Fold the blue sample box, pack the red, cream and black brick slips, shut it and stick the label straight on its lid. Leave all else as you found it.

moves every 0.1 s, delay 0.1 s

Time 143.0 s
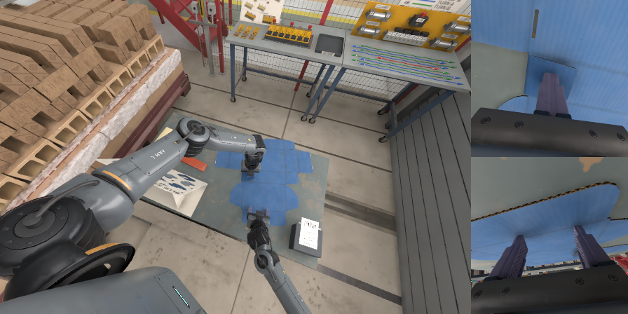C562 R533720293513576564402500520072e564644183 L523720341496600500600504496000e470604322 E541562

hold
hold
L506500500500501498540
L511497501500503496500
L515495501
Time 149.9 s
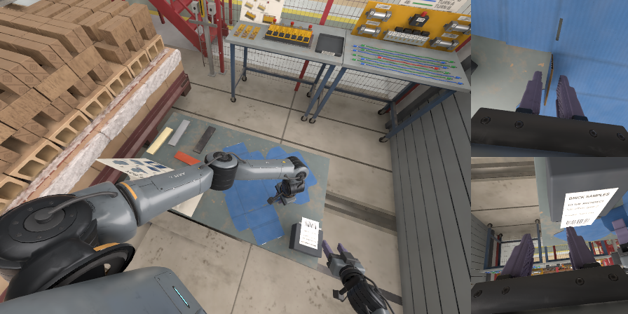C562 R601690253512577563402500518050e595609137 L560710304500600500467500594025e492612301 E541562

L494470516503500496500
L488467532505499494500
L482480547507499491500
R492502514499497500500 L477494555508499489500e449498534
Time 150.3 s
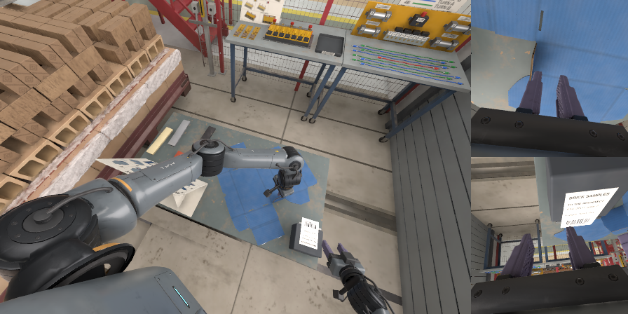C562 R601690253512577563402500518050e595609137 L556699314507600506466497594025e483611310 E541562

R479505538499493500500 L476501557509498488500e448497529
R471506557499490500500 L478502559510498488500
R468506561498489500500 L477504559510498488500
R468505559497489499500e495523560 L477507557510499488500
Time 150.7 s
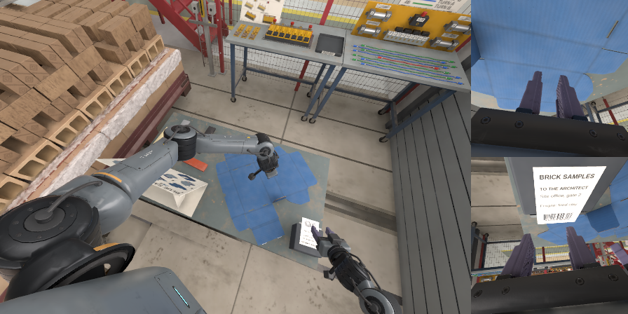C562 R590693274503578563400500505050e593622156 L545699342526594522462489592025e455610325 E541562

R468505559498489500500e494516562 L477510556510499488500
R469505559498489500500 L478511557510498488500
R469506558498489500500 L477513557510498488500
R468506558498489500500 L483510544508499491500
